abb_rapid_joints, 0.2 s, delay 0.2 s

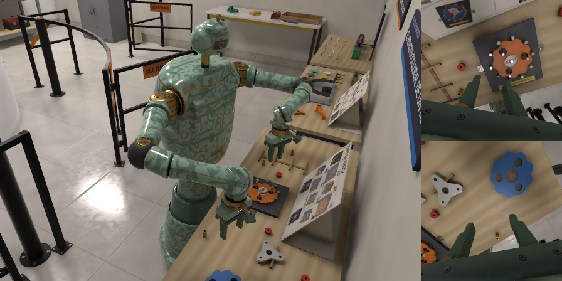R joints 97 58 -99 90 -119 100 10, 496 -366 173, -1 0 -100, -16 -99 0, 63. L joints 92 27 -91 112 -127 107 33, 398 72 180, 0 -1 -100, -31 -95 1, 41. Torso joints 382. Base. Camera 877 -963 968, -53 65 -54, 76 65 4
T_ROB_R: MoveAbsJ [97.2,58.5,-98.6,90.5,-119.5,100.5,9.8], vmax, fine, tool0;
T_ROB_R: g_MoveTo 62.5;
T_ROB_L: MoveAbsJ [92.4,27.1,-91.4,112.1,-127.3,106.7,33.3], vmax, fine, tool0;
T_ROB_L: g_MoveTo 40.6;
Set_torso [382.0];
Set_base [0.0,0.0,0.0];

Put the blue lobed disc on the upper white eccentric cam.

T_ROB_R: MoveAbsJ [87.3,52.2,-101.0,70.8,-114.0,85.7,-29.8], vmax, fine, tool0;
T_ROB_L: MoveAbsJ [102.8,41.9,-87.6,117.7,-119.8,115.5,20.0], vmax, fine, tool0;
Set_base [0.0,-0.1,0.0];
